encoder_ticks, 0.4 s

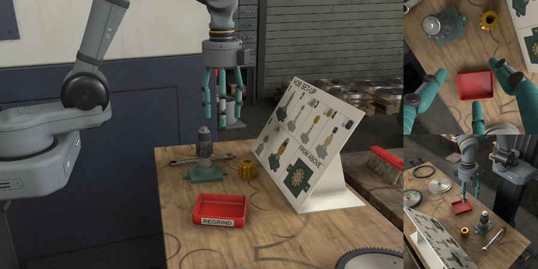R joints -22 16 16 100 -21 76 56, 543 96 231, 1 0 -100, 95 32 1, 76. Torso joints 791. Base. Camera 352 -817 538, 13 92 -36, 99 -15 -2
1799,2226,2228,3182,1808,2909,2690,76,791,0,0,2048

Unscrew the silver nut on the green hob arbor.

1643,2310,2232,3166,1800,2930,3276,57,791,0,0,2048
